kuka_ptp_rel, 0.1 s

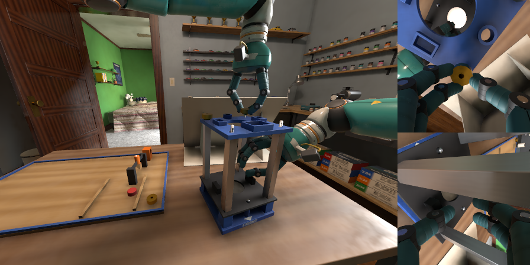R joints 72 32 -56 58 -59 71 97, 527 13 97, -23 78 -58, -16 56 81, 21, tips 0 -20 145, 12 19 146, -12 19 146. L joints 106 27 -71 54 -87 96 117, 579 32 244, 0 0 -100, 38 93 0, 11, tips 0 15 144, 12 -19 147, -12 -8 145. Torso joints 470. Base. Head 19 17. Camera 195 31 286, 90 32 -30, 33 -94 0

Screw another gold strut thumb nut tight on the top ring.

R: GRIP(29.8)
L: GRIP(0.0)
L: SET_index({index_x 0.0, index_y 0.2, index_z -1.1})
